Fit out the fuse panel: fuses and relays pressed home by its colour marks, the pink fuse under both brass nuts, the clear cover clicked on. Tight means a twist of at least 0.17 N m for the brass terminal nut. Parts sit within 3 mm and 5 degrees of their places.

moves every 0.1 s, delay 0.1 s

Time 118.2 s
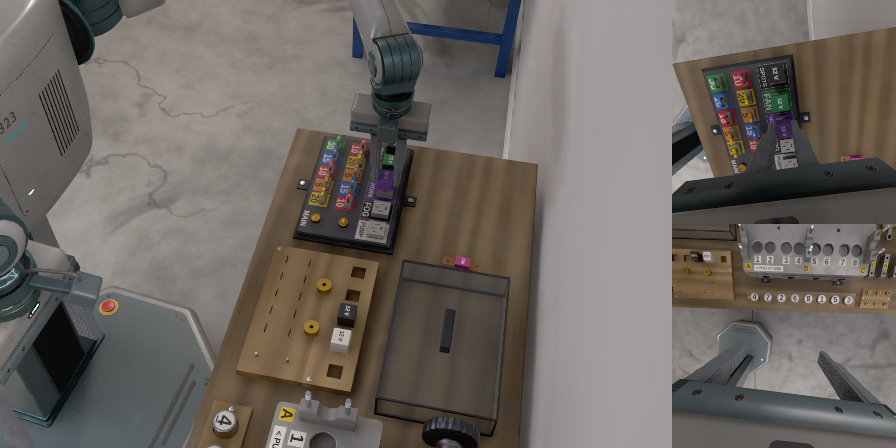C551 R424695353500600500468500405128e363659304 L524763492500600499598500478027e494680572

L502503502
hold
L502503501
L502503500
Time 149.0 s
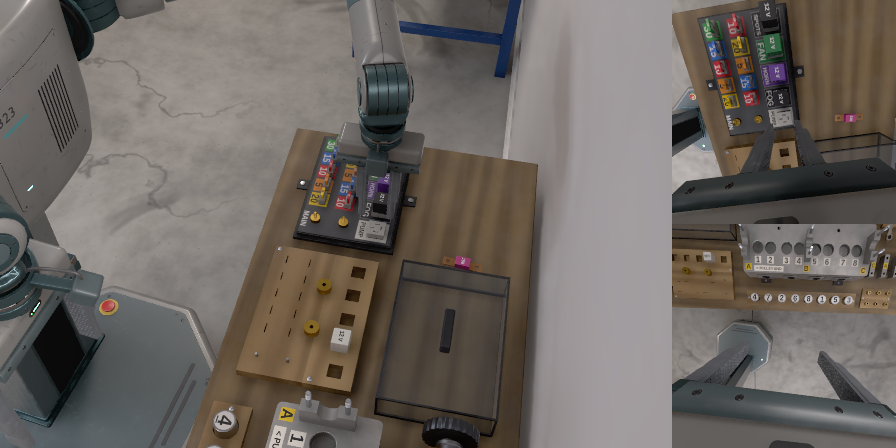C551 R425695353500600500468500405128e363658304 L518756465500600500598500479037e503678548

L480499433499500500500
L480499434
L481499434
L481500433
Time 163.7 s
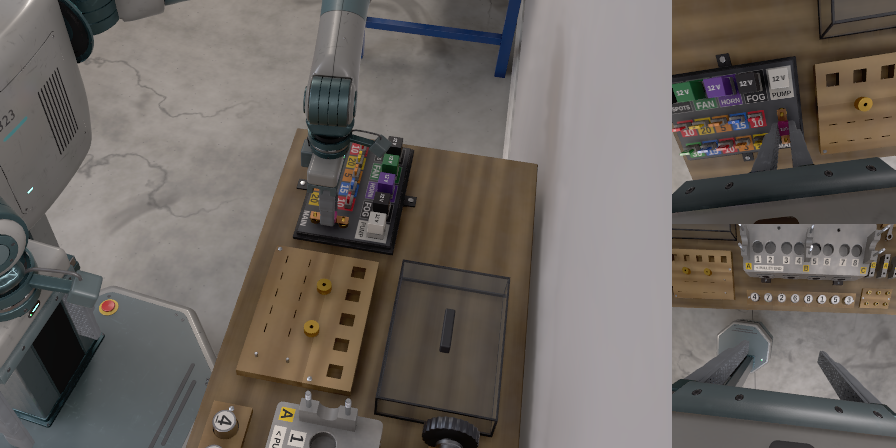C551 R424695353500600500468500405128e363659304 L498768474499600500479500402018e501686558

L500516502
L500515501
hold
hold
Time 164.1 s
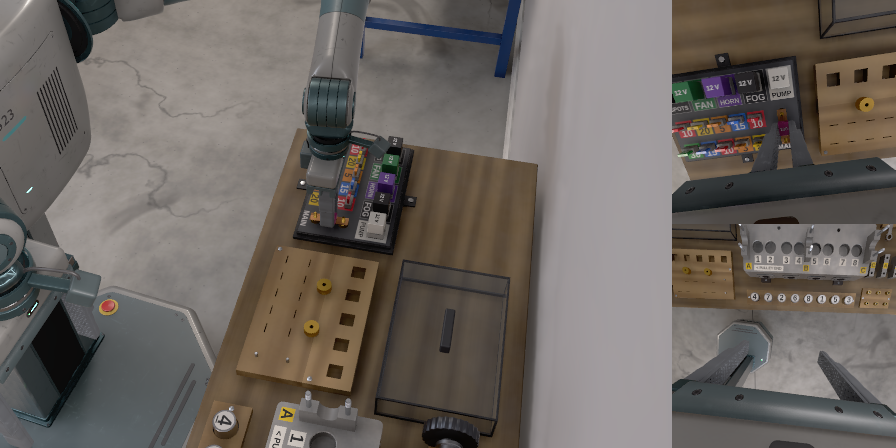C551 R424695353500600500468500405128e363659304 L498768474500600500479500402018e500687558

hold
L499508502
L499502502500500500517
L499501502
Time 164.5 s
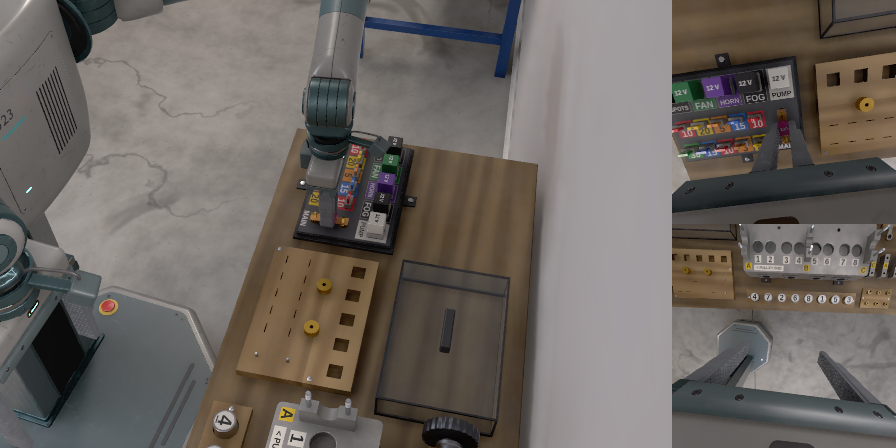C551 R424695353500600500468500405128e363659304 L498768474500600500479500402018e500687558

hold
L499495501
hold
L499491501
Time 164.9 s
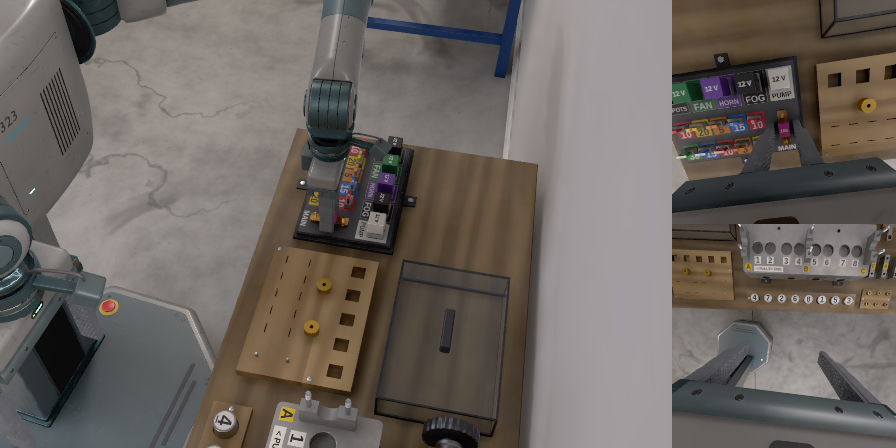C551 R425695353500600500468500405128e363659304 L498769474499600500479500402035e500687558

L500485500
L500479496
L499477491500498500500
L498480483500489500500
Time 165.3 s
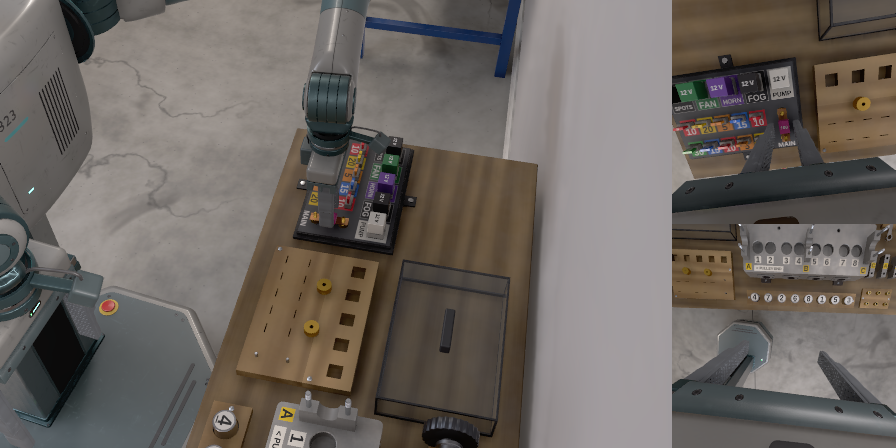C551 R425695353500600500468500405128e363659304 L498765474500600500479500402035e500685558

L498485478500478500500e507491477
L498490474500465500500e508492474
L497494472500454500500
L497495471500447500500
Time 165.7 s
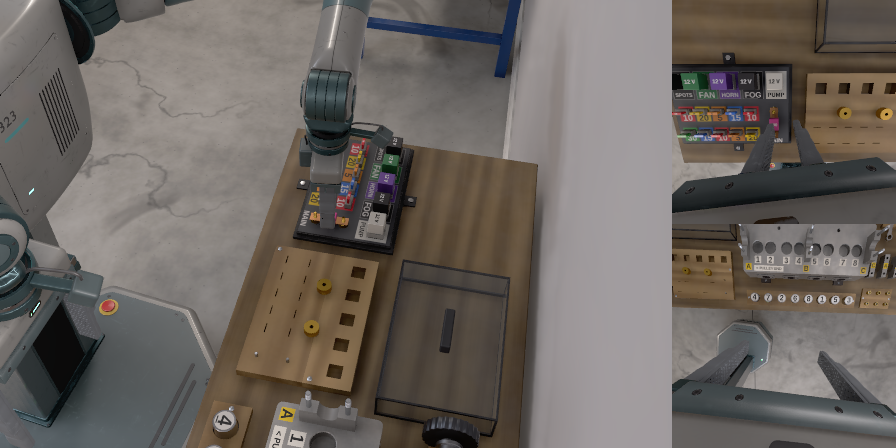C551 R425695353500600500468500405128e363659304 L498760468500600500498500400035e502682552

L497497470500444500500
L498498470500443500500
L498499470500443500500
L498500471500443500500e505500469
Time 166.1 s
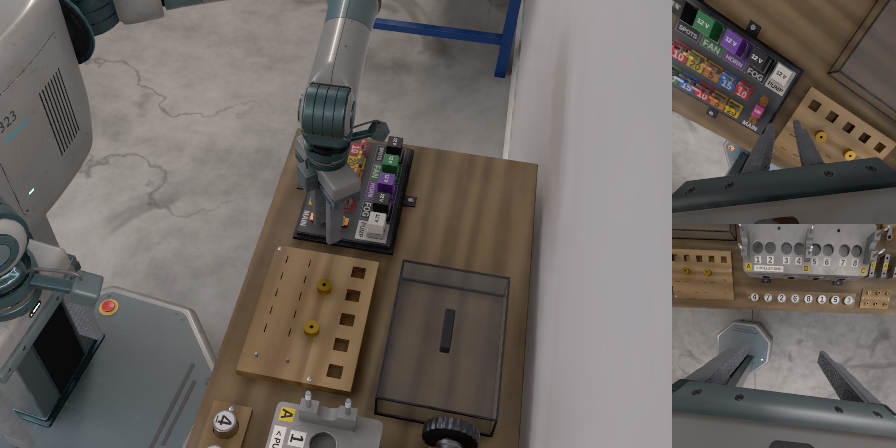C551 R425695353500600500468500405128e363659304 L497759458500600500554500416035e505682542

L497501471500443500500
L497502471500443500500
L497503471500443500500
L498505471500443500500
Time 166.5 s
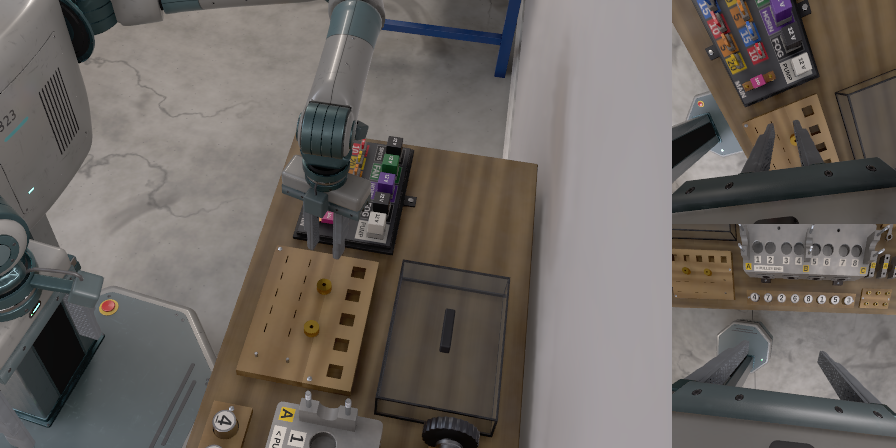C551 R425695353500600500468500405128e363659304 L497759448499600501593501463035e506682532

L498508473500444500500
L498511479500450499500
L498513485499458499500
L499510492499472499500
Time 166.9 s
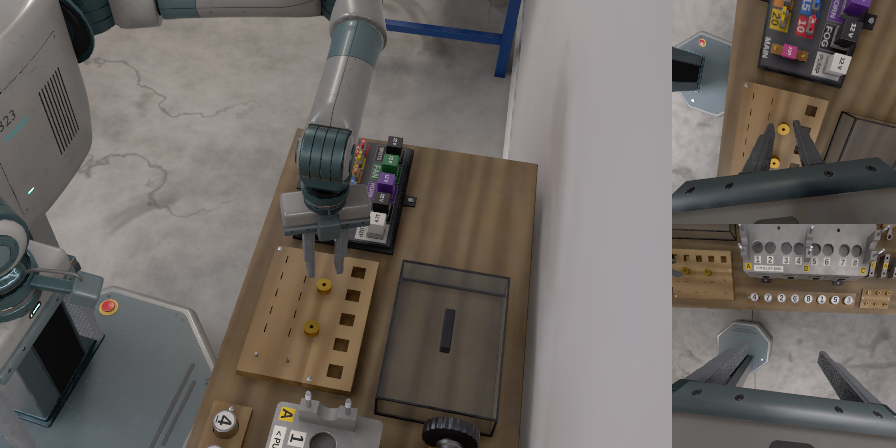C551 R425695353500600500468500405128e363659304 L496762440499600501597501523035e507684523

hold
hold
L499500501500498500500
hold
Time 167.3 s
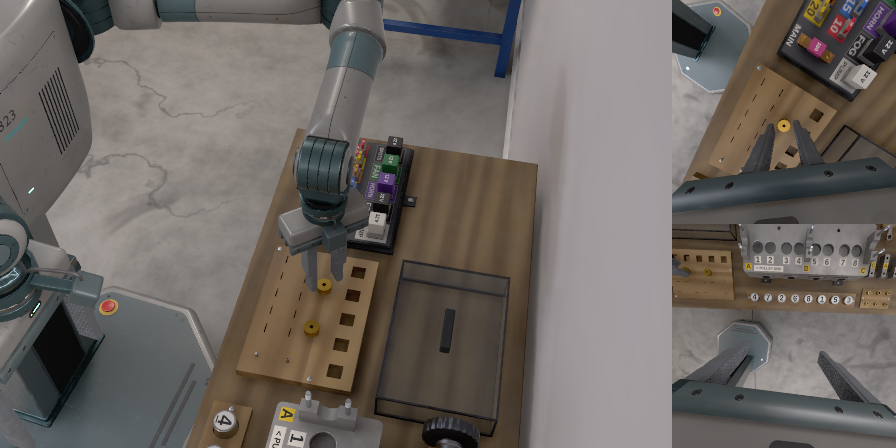C551 R425695353500600500468500405128e363658304 L496764437500600500589500545035e507686521

hold
L500503501e500498497
L500507501e500503499
L500509501e500504498
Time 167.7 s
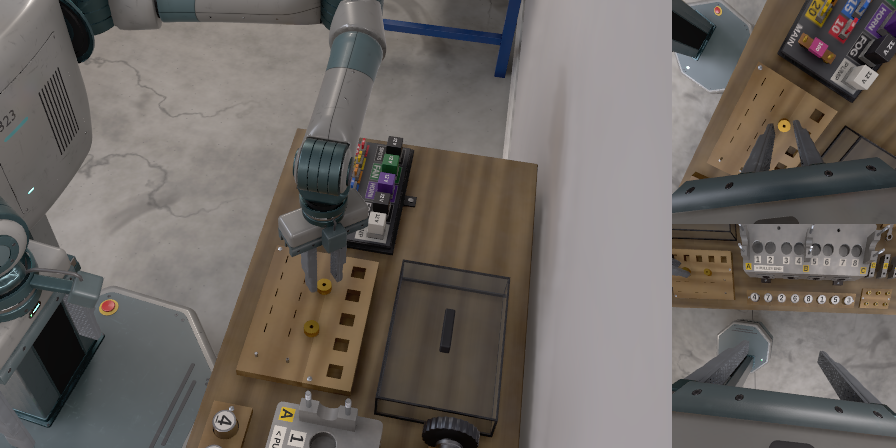C551 R425695353500600500468500405128e363659304 L496765437500600500589500546035e507686521

L499510501
hold
L499503501500500500465
L499501501
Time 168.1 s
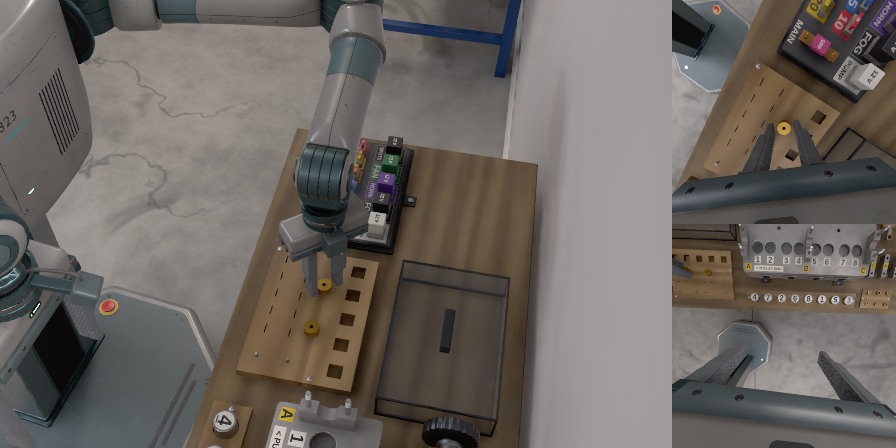C551 R425695353500600500468500405128e363659304 L496768437500600500589500546035e507687521

hold
hold
L499499501500498500500
L499493501500488500500
L500485502500474500500
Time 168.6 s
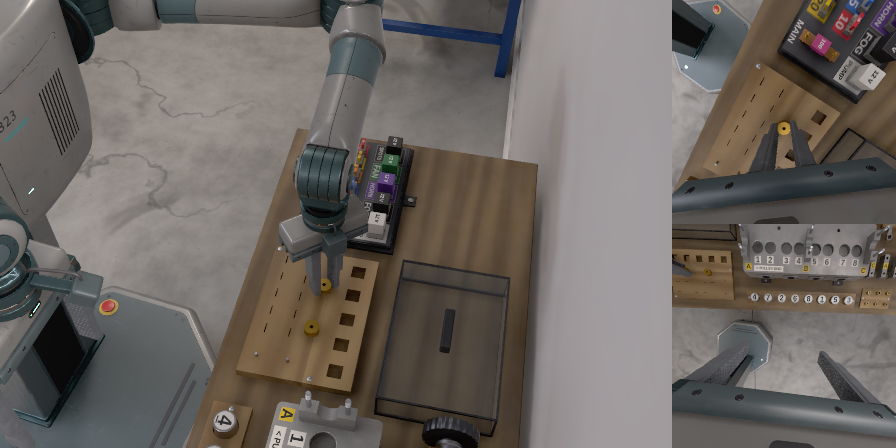C551 R425695353500600500468500405128e363659304 L496768437500600500588500547022e507687521

L502476510500458500500
L504472520500445500500
L507476532500437500500
L508484541500434500500e497489540
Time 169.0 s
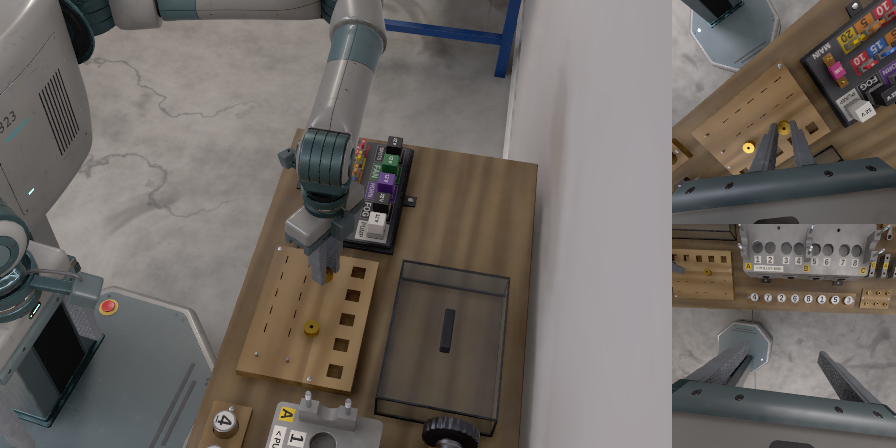C551 R425695353500600500468500405128e363659304 L497761440500600500559500581022e507685524

L510491547500433500500
L510495549501432501500
L510498550501432501500
L510500550501431501500
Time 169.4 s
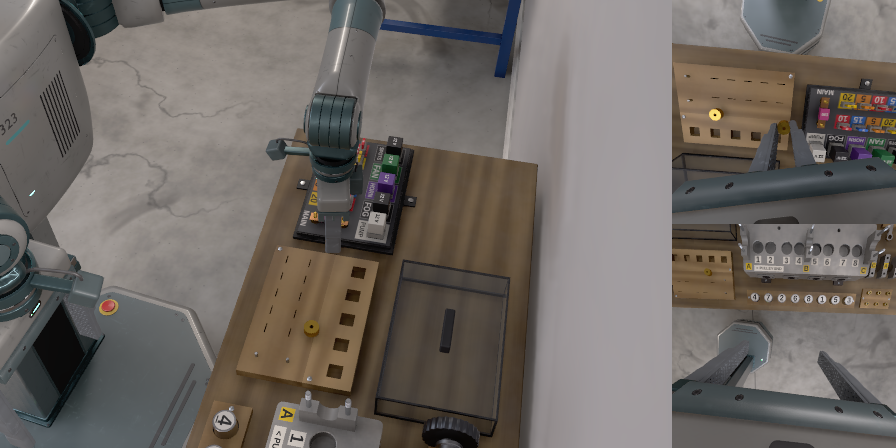C551 R425695353500600500468500405128e363659304 L500758455500600499489501599022e505682538

L509503547501432500500
L509506543501433500500e490503540
L507509533501440500500e491505530
L505510523500450500500e494505520
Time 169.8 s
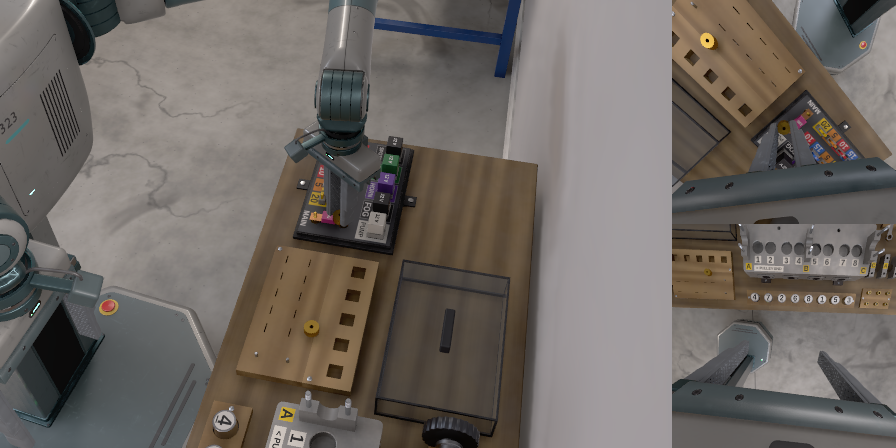C551 R425695353500600500468500405128e363659304 L503759469500600500425500566022e502683552

L502509513500467500500
L500504506500482500500
hold
hold
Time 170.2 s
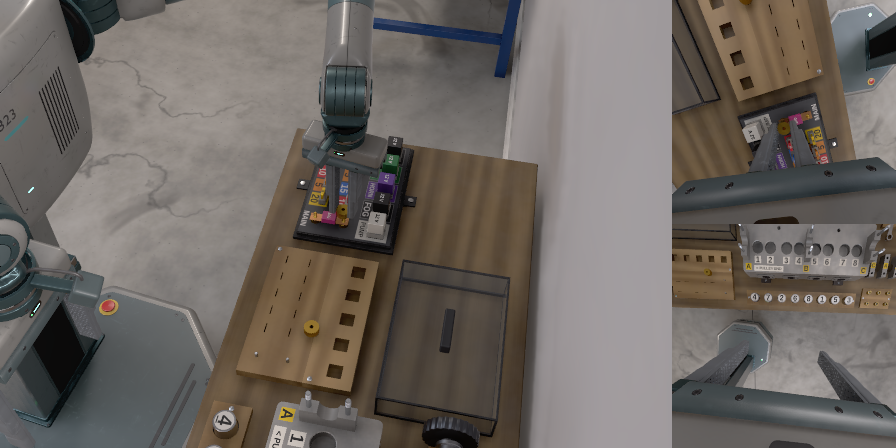C551 R425695353500600500468500405128e363659304 L504762473500600500406500535022e501684558

L499499501
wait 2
L500500500
L501502500
L501505500
L500506501
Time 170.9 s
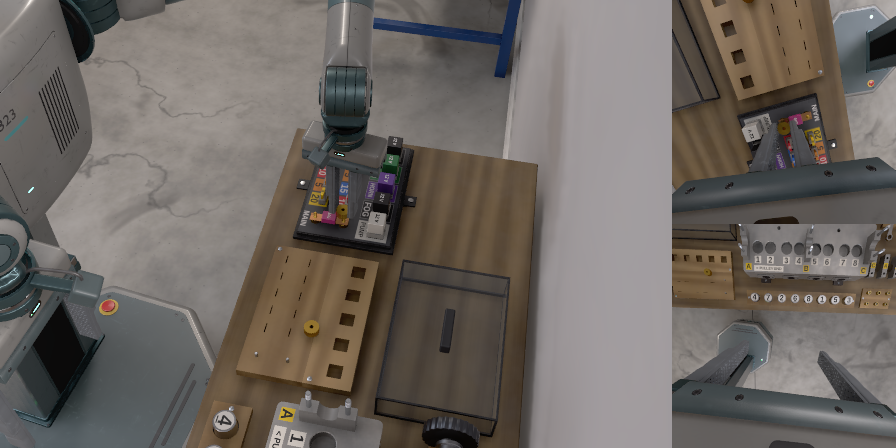C551 R425695353500600500468500405128e363659304 L504762473500600500406500534022e501685558

L500507501
L499506501
L499504501
hold
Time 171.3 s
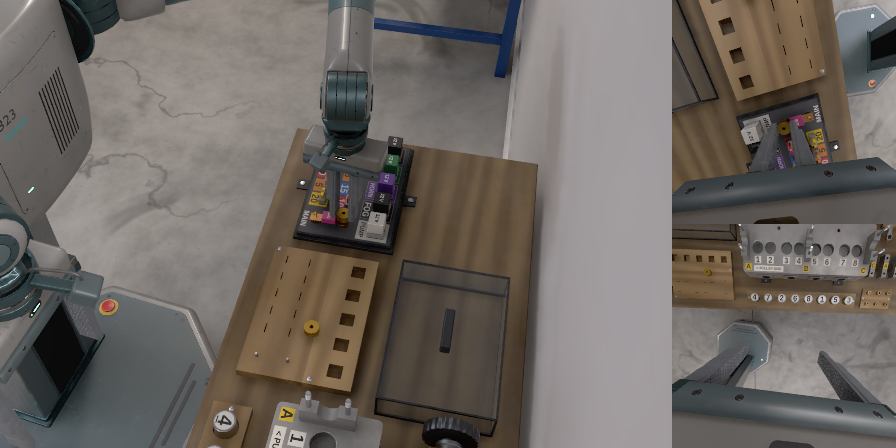C551 R425695353500600500468500405128e363658304 L505765473500600500406500534022e501686557

hold
L500503501500514500500
L500503501500529500500
L500503501500549500500e501499498
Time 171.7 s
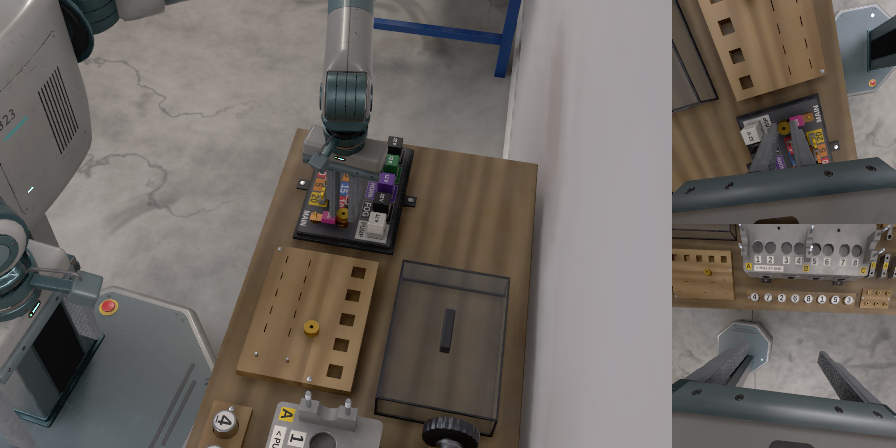C551 R425695353500600500468500405128e363659304 L505765473500600500407500537022e501686557

L499503501500563500500
L499503501500572499500
L499503502499576499500e500499499
L499503502499578500500
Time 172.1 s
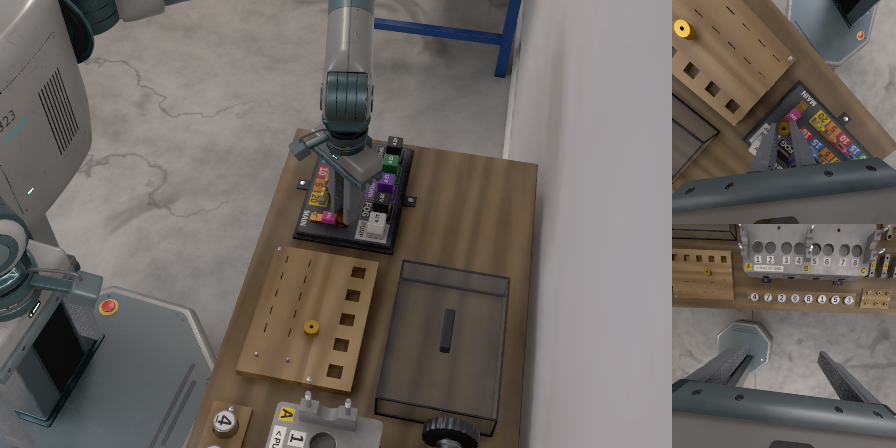C551 R425695353500600500468500405128e363659304 L505765473500600500443500583022e501685557

L499503502499579500500
L499503502499579500500e501499500
L499503502499579500500
L500503502499579500500
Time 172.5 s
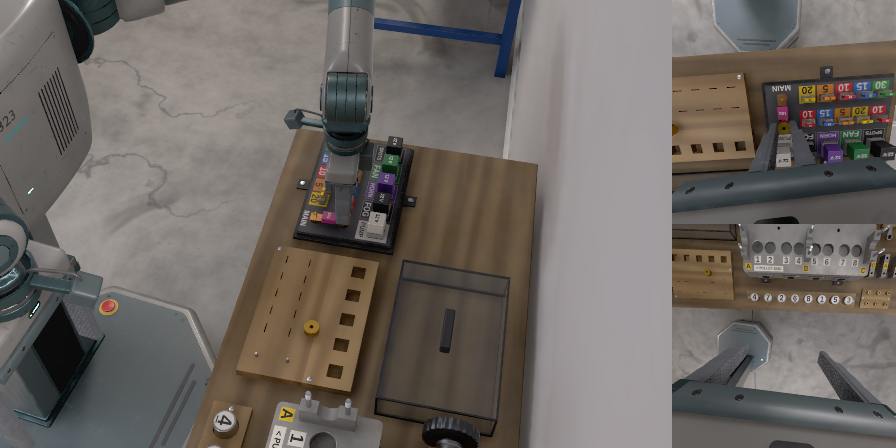C551 R425695353500600500468500405128e363659304 L505765473500600500524500597022e501684557

L500503502499579500500e500498499
L500503502499579500500
L500503502499578500500
L500503502499578500500
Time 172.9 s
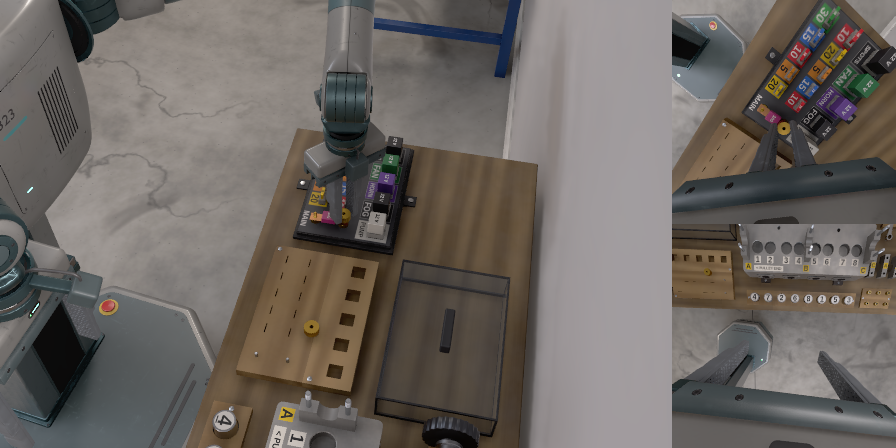C551 R424695353500600500468500405128e363658304 L505765473500600500589500545022e501683557

Re501500501 L500503502499579500500e500499500
L500503502499579500500
L500503502500579500500
L500503502500579499500e501500499
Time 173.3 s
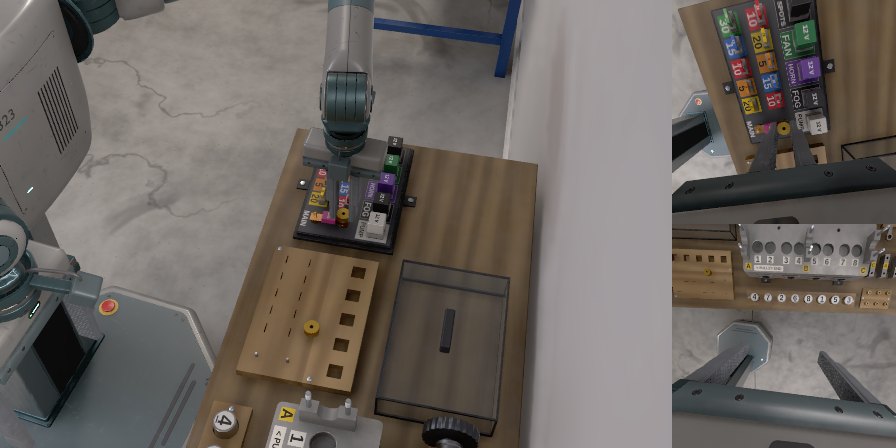C551 R425695353500600500468500405128e363658304 L504765473500600500593500463022e501683557

Re503501500 L500503502500579499500
L500503502499579499500e500498499
L500503502499579499500
L500503501499579499500
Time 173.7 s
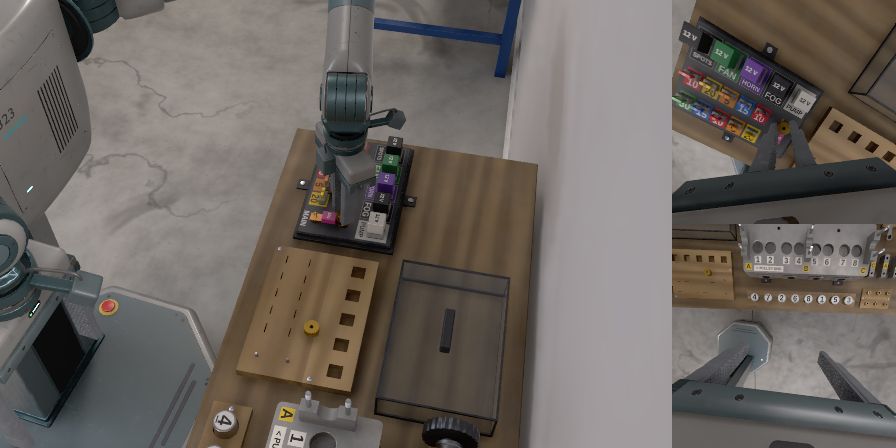C551 R424695353500600500468500405128e363658304 L504765473500600500533500406022e501682557

L500502501499579499500
L500502501499578500500e500499499
L500501501499578500500
L500501501499579500500
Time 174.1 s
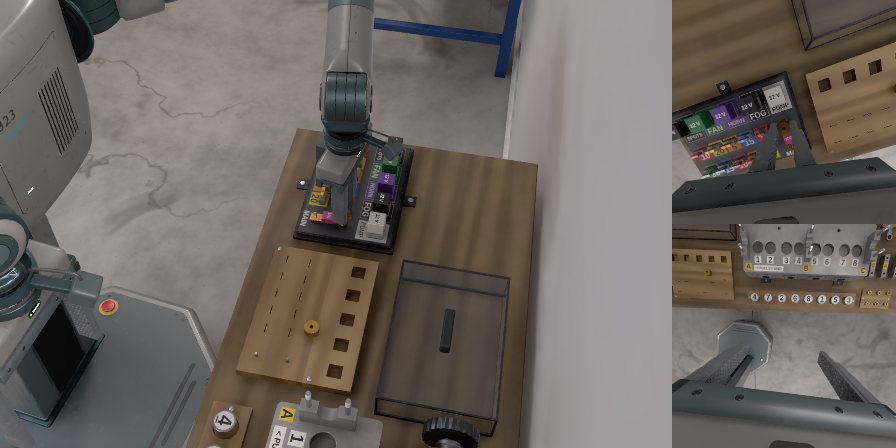C551 R425695353500600500468500405128e363659304 L504765473500600500451500413022e501682556

L500500501499575499500e500496500
L500500501499555500500
L500500501499532500500
hold
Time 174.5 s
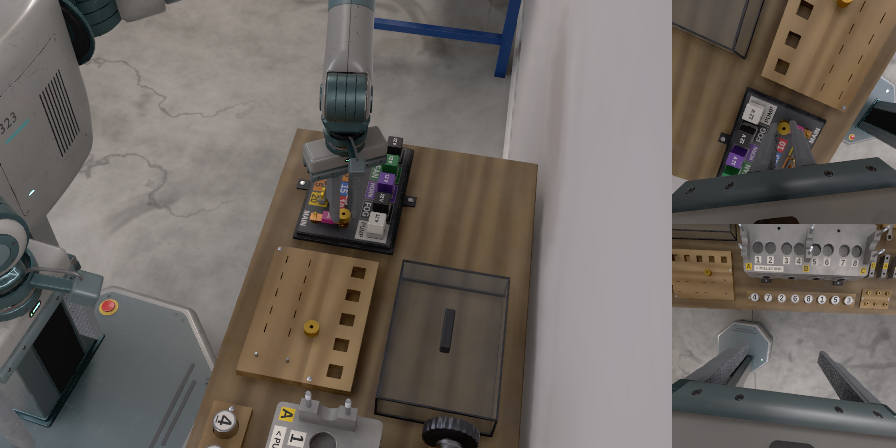C551 R425695353500600500468500405128e363659304 L504765473500600500404500474022e501680556

hold
L500500501500502500500
hold
hold
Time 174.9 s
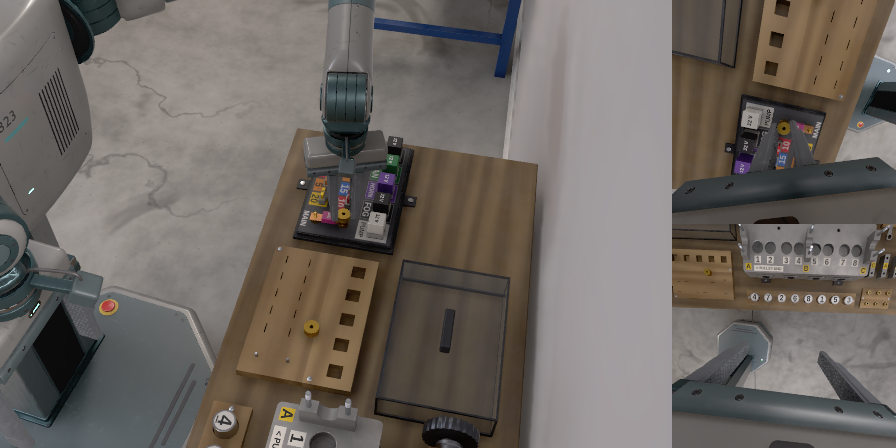C551 R425695353500600500468500405128e363659304 L504765473500600500401500485022e501680556

L500500501500500500510
L500500501500500500509
hold
hold
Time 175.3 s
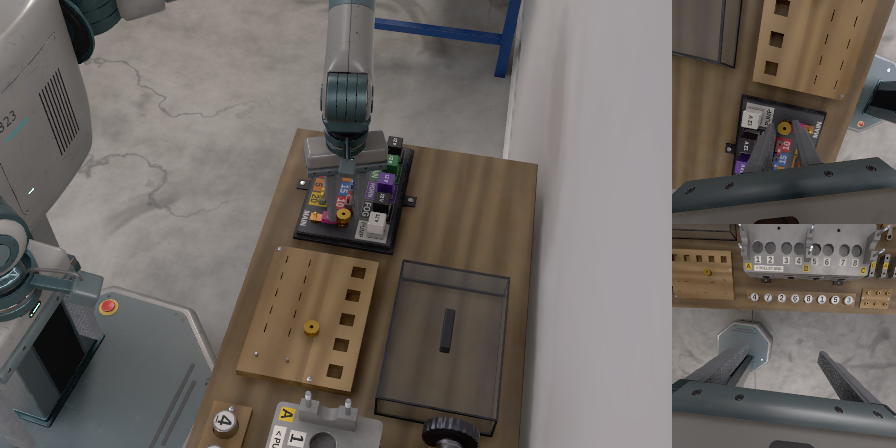C551 R425695353500600500468500405128e363659304 L505765473500600500401500486032e501680556

L499499501500496500500
L499499501500477500500
L499500501500454500500
L499500501500436500500
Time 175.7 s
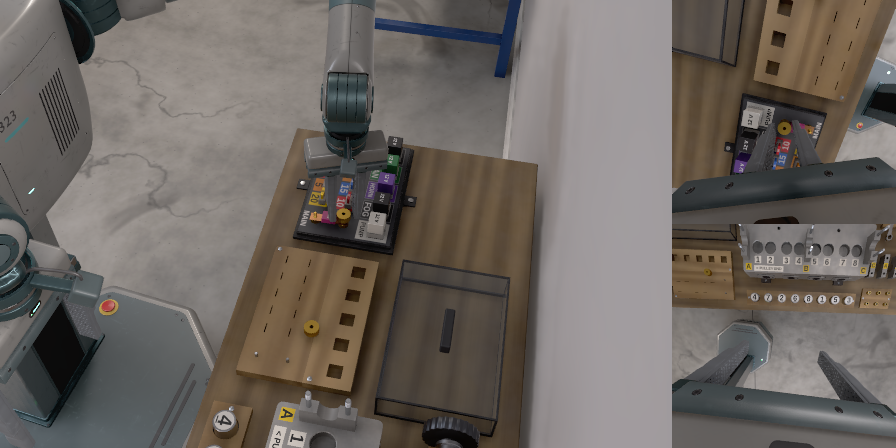C551 R425695353500600500468500405128e363659304 L505765473500600500402500480031e501680556

L499500501500427500500e500503501
L499499501500424500500
L499499501500423500500
L499499501500423500500e500502500
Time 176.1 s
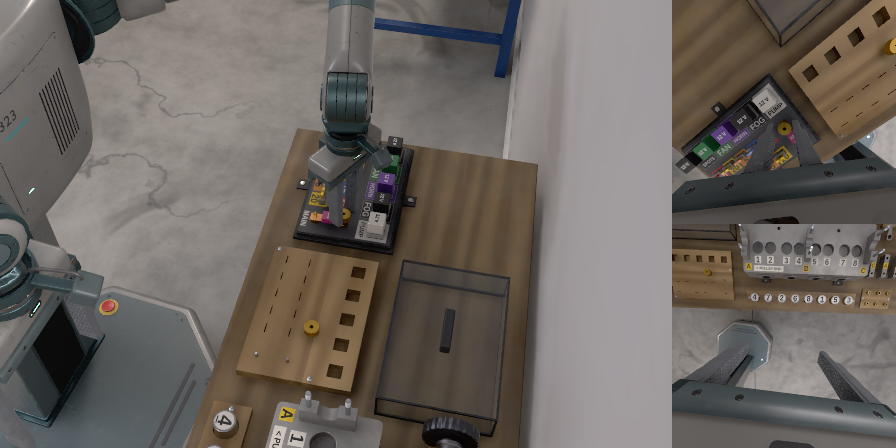C551 R425695353500600500468500405128e363659304 L505765473500600500441500420031e501681557

L500500501500422500500
L500499501500422500500
L500499501500422501500e500503500
L499499501500423501500
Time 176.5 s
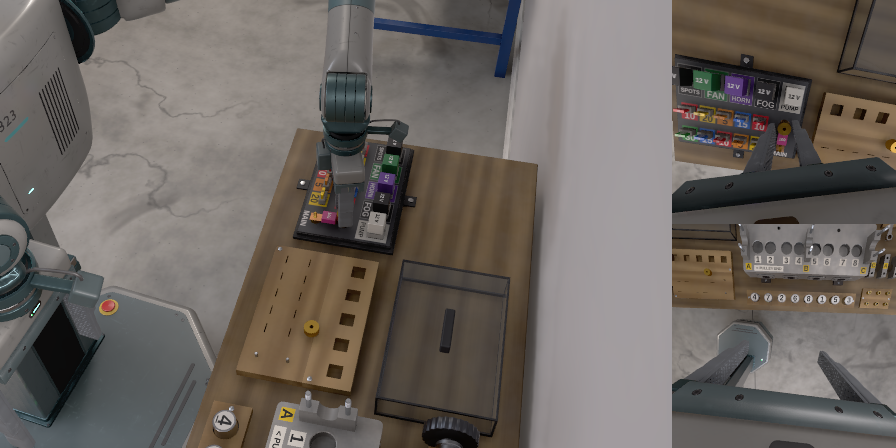C551 R425695353500600500468500405128e363659304 L505765473500600500521500402031e501682557

L499499501500423501500
L499500501500423500500e500501499
Re502500500 L499500500500422500500
L499500500500422500500
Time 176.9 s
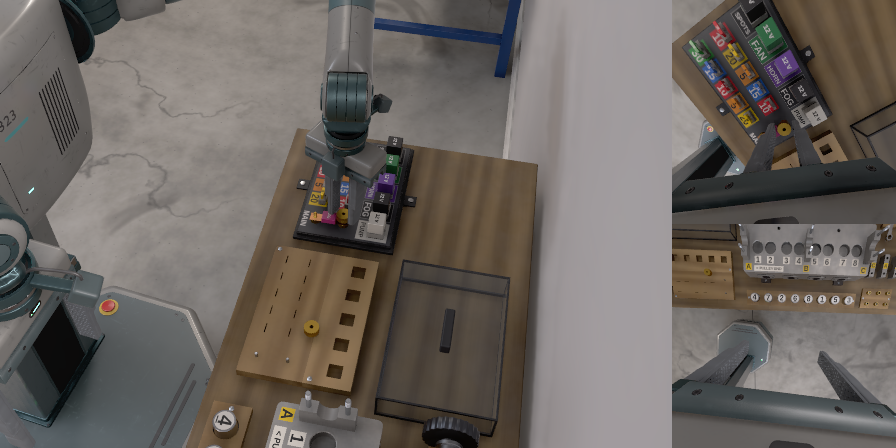C551 R425695353500600500468500405128e363659304 L505765473500600500587500451031e501683557

L500498500500422500500
L499500501501423501500
L499499501500423501500
L499499501500423500500
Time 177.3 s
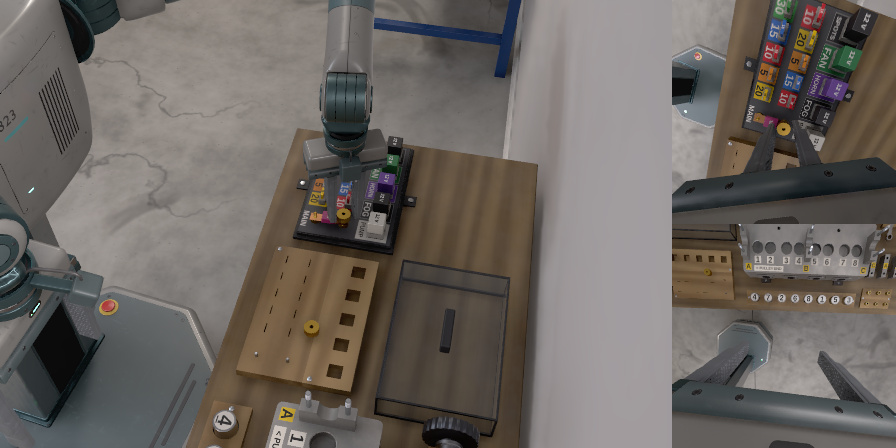C551 R425695353500600500468500405128e363659304 L505765473500600500595500533031e501683557

L499499501500422500500e500504499
L499499501501422500500
L500499501500422500500
L500500501500423500500e501503499
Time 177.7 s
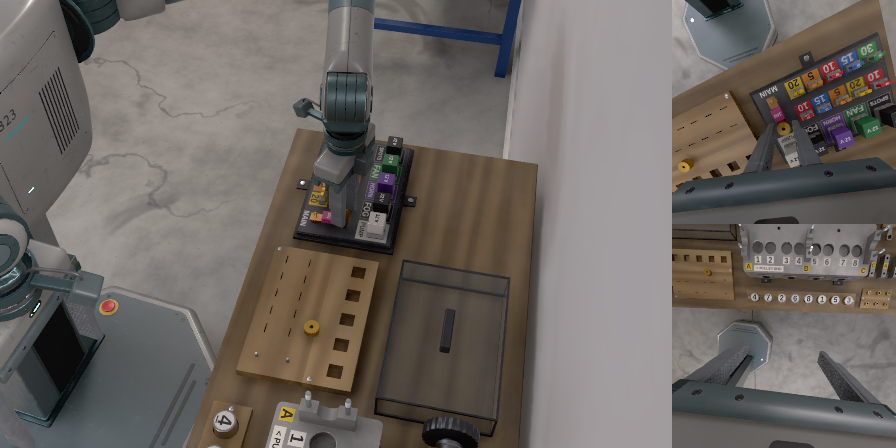C551 R425695353500600500468500405128e363659304 L505765473500600500538500592031e501684557

L500500501500423500500
L499500501500423501500
L499499501500426501500e500503500
L499499501500446501500
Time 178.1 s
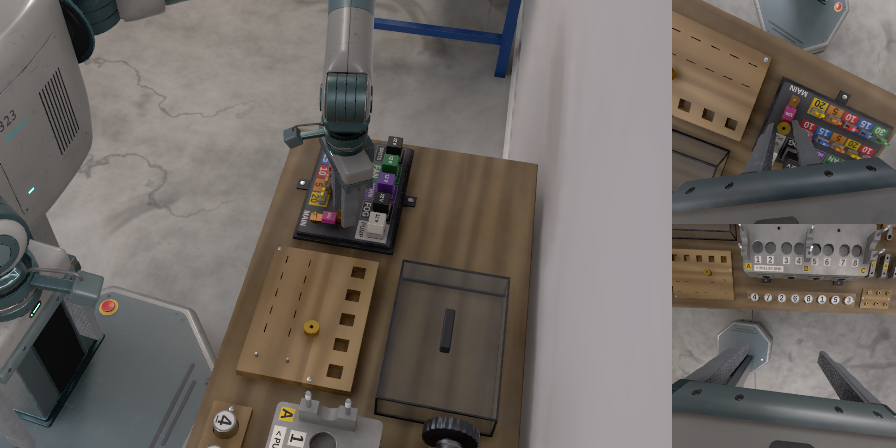C551 R425695353500600500468500405128e363659304 L505765473500600500457500590031e501685557

L499499501500468500469
hold
hold
hold
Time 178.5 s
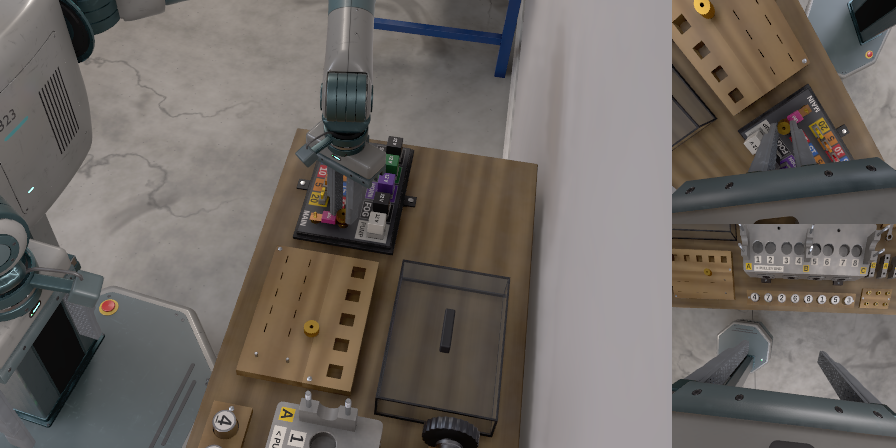C551 R425695353500600500468500405128e363659304 L505765473500600499420500560023e501686558

L499499501500503500500
L499499501500514500500
L499499501500529500500
L499499501500547500500e502497497
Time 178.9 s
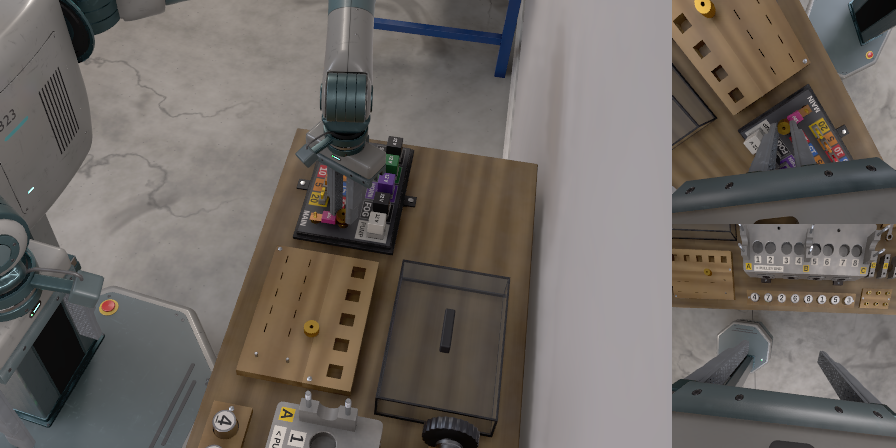C551 R425695353500600500468500405128e363659304 L505765473500600499422500563022e501686558

L499499501500561500500
L499500501500570499500
L499500501500574499500e500496498
L499500501500576499500
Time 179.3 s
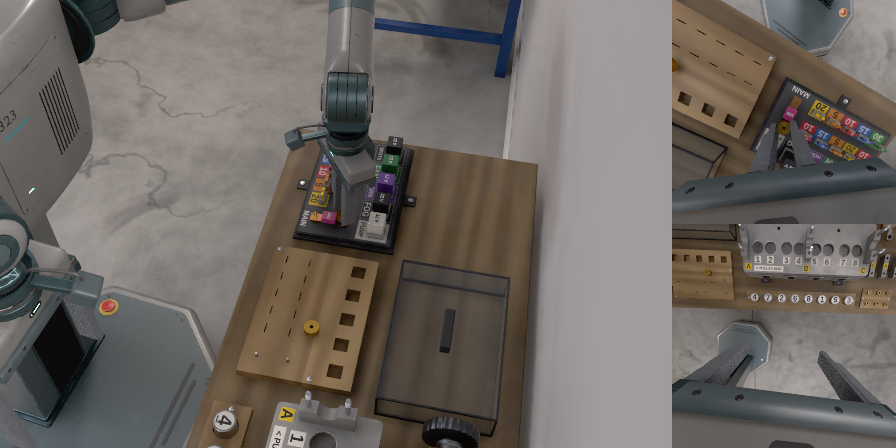C551 R425695353500600500468500405128e363659304 L505765473500600500469500595022e501685557

L499499501500576500500
L499499502500576500500
L499500502500576500500e500499500
L499500502500577500500
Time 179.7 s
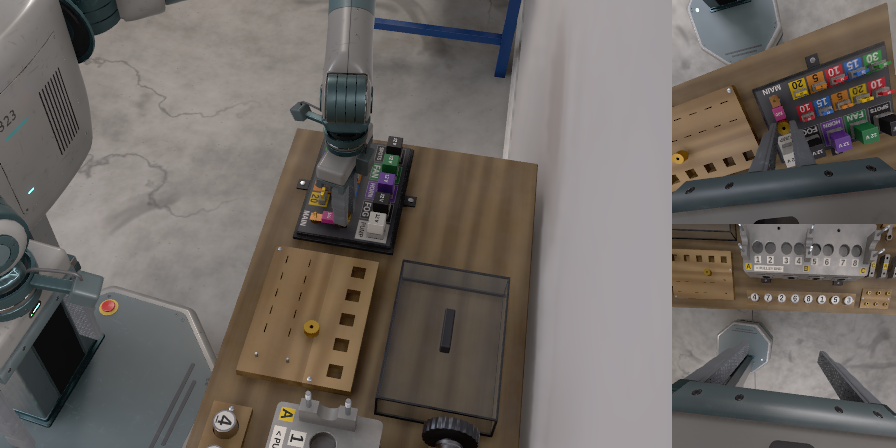C551 R425695353500600500468500405128e363659304 L505765473500600500549500587022e501684557

L499500502500577500500e501498499
L499500502500577500500
L499500502499576500500
Re501499501 L500500503499576500500e500497500
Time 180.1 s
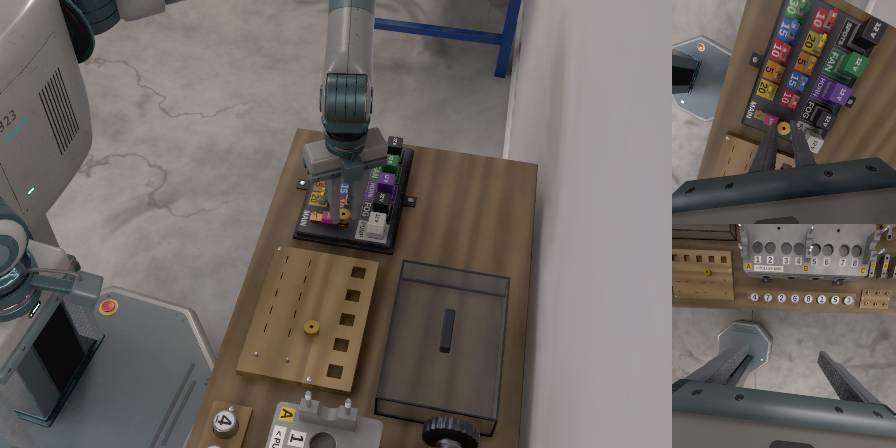C551 R425695353500600500468500405128e363658304 L505765472500600500598500522022e501683557

L500500503499576500500
L500500503500576499500
L500500503500576499500
L500500502500576499500e501497497
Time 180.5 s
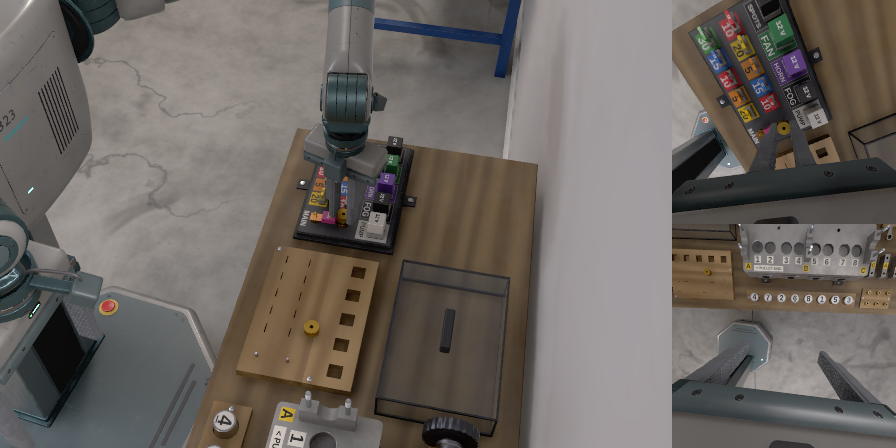C551 R425695353500600500468500405128e363658304 L504765472499600500582500443022e501683557

Re503502500 L501500502499576499500
L501500502499577499500
L501500502499577499500e500498499
L501499502499577499500
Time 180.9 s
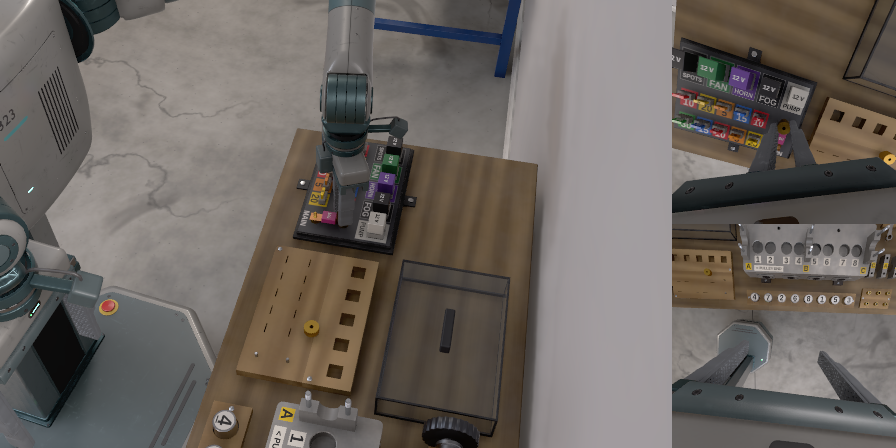C551 R425695353500600500468500405128e363658304 L504765473499600500513500401022e501682556

L501499502499576499500
L501500501499576499500e500498501
L501500501499576499500
L501500501499575500500
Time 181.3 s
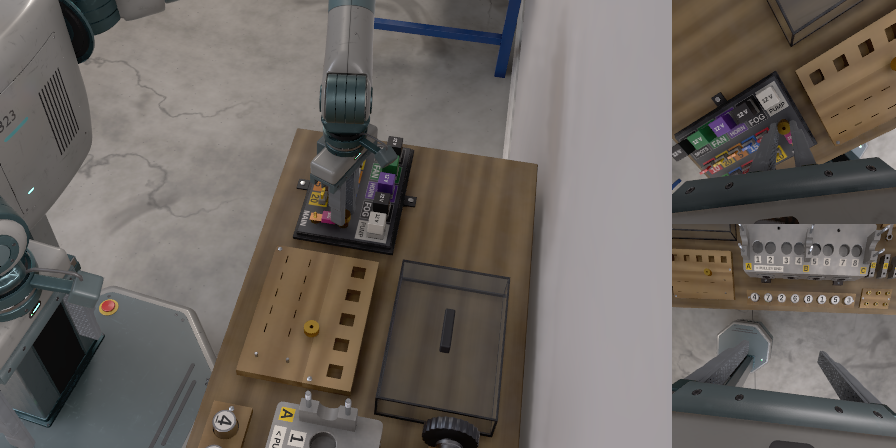C551 R425695353500600500468500405128e363659304 L504765473500600500435500424022e501681556

L500500501499558500500
L500499501499535500500
hold
hold
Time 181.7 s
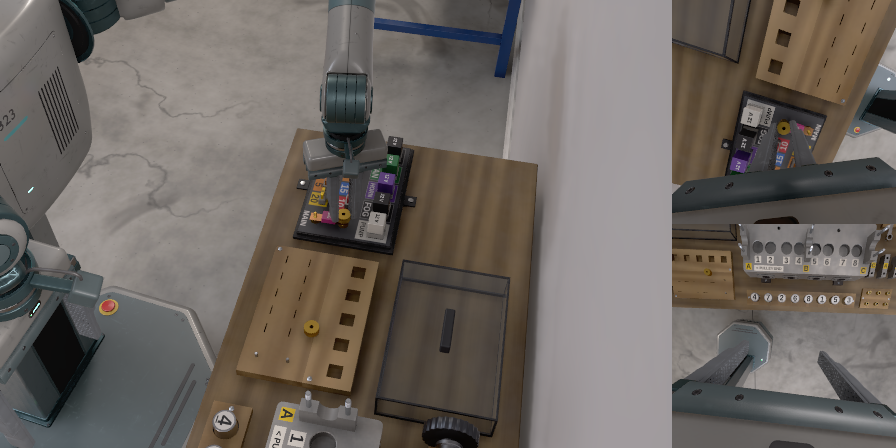C551 R425695353500600500468500405128e363658304 L504765473500600500402500481022e501681556

hold
hold
L500499500500500500510
L500499500500500500509
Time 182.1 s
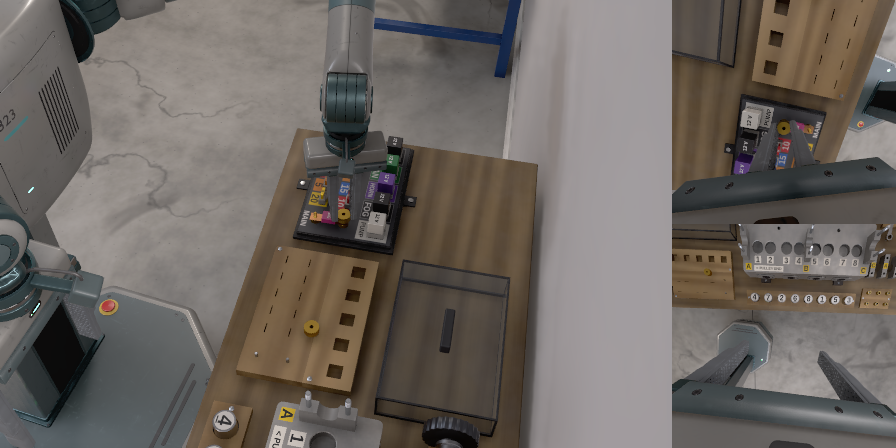C551 R425695353500600500468500405128e363658304 L504765473500600500401500485022e501681557

L500499500500499500500
L499499501500481500500e500498500
L499499501500458500500
L499499501500439500500
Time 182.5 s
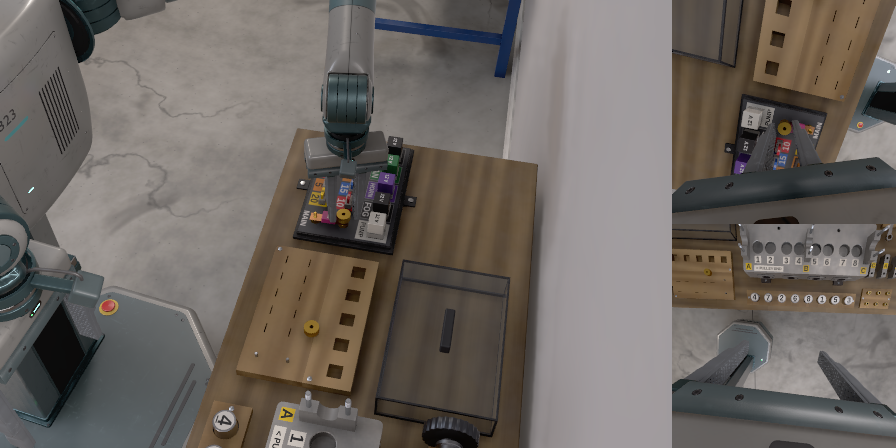C551 R425695353500600500468500405128e363659304 L505765473500600500402500481031e501681556

L499499501500429500500
L499499501500425500500e500502500
L499499501500423500500
L499499501500422500500
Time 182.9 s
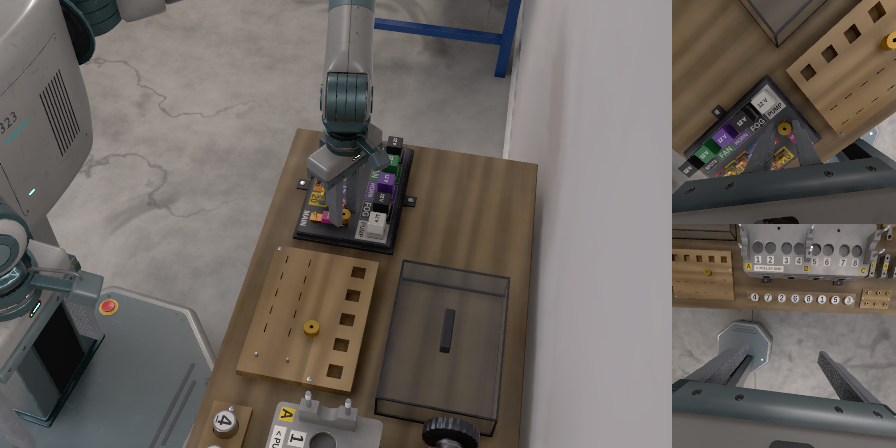C551 R425695353500600500468500405128e363659304 L505765473500600500437500422031e501682557

L499499501500422501500e500501500
L499500501500422501500
L499500501500423501500
L499500501500423500500
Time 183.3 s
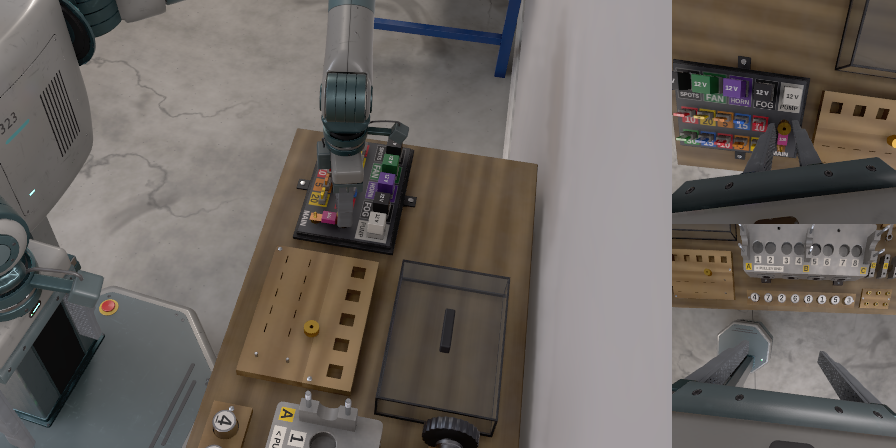C551 R425695353500600500468500405128e363659304 L505765473500600500517500401031e501682557

L499499501500423500500e501501499
L500499501500422500500
L500499501500422500500
Re501499501 L499500501500422501500e500503499
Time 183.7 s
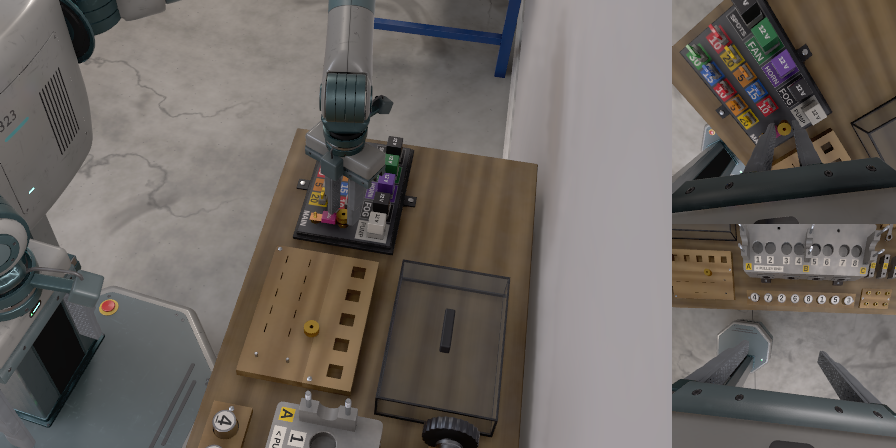C551 R425695353500600500468500405128e363658304 L505765473500600500585500447031e501682557

L499500501500423501500
L500499501500423500500
L499499501500423500500e500501499
L499499501501422500500
